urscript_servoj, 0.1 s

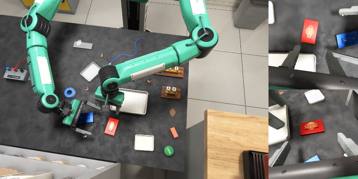R joints 72 17 -75 49 122 -59 108, 790 -18 62, 7 81 -59, 100 -9 0, 110. L joints 87 20 -90 79 -109 77 -123, 735 56 108, 34 -4 -94, -8 -100 1, 60. Torso joints 578. Base. Camera 904 203 880, -35 -7 -94, -20 98 0
servoj([1.2589, 0.3049, -1.3131, 0.8489, 2.1214, -1.0339, 1.8877]) # right
rq_move(0) # right
servoj([1.5140, 0.3548, -1.5631, 1.3851, -1.9097, 1.3394, -2.1512]) # left
rq_move(116) # left
set_torso([0.578])
set_base([0.000, 0.000, 0.0000])

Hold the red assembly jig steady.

servoj([1.2591, 0.3058, -1.3142, 0.8523, 2.1186, -1.0289, 1.8905]) # right
servoj([1.4792, 0.3535, -1.5842, 1.3538, -1.9778, 1.2560, -2.1654]) # left
set_base([0.000, 0.000, 0.0002])
